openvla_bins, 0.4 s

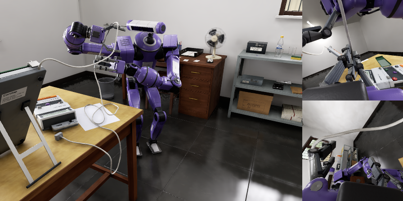R -169 -339 1234, 97 23 6, -24 94 23, 108. L -307 -218 1249, -72 -7 -69, -67 -18 72, 2. Camera 1376, 1 -92 -40

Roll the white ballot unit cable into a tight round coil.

118 123 160 142 111 117 216 127 135 142 104 140 115 0
